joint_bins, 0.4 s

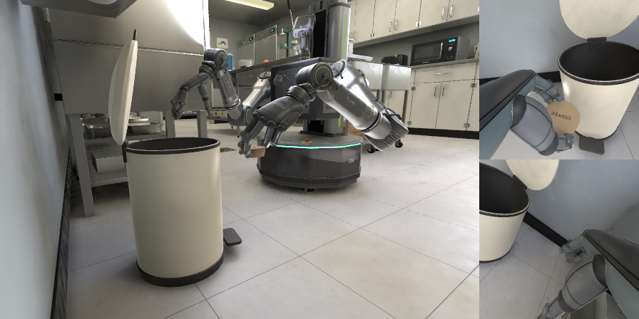R joints 65 -18 83 161 109 -160, 726 73 412, 0 0 -100, 100 0 0, 114, tips 18 -13 147, 25 124 148, 5 125 149, -15 125 145, -33 123 122. L joints 30 51 95 52 -75 40, 725 471 323, 18 -39 -90, -95 -31 -5, 56, tips 18 -19 148, 28 -94 149, 8 -92 148, -12 -51 67, -26 -49 61. Torso joints 44. Camera 1123 1018 440, -53 -82 -21, -84 54 -2

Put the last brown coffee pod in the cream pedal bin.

128 128 128 128 128 128 255 128 128 128 128 128 128 128 128 128 128 128 128 128 128 128 181 114 73 148 105 67 93 128 128 128 128 128 128 128 128 128 128 128 128 128 128 128 128
